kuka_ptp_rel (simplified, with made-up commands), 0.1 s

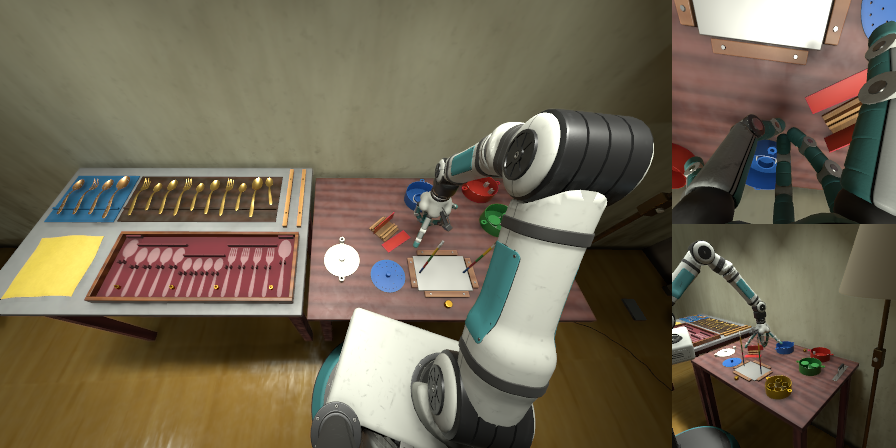R joints -8 35 107 -3 36 -51, 582 61 102, 4 -3 -100, 48 88 -1, 7, tips 0 -11 147, 112 -36 129, 7 9 147, -7 9 147, -111 -36 131. Torso joints 655. Base. Camera 9 210 847, 51 17 -84, 32 -95 0

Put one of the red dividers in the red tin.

PTP_REL {A1 -2.13, A2 -0.60, A3 1.33, A4 0.60, A5 0.09, A6 3.06}
GRIP(5.6)
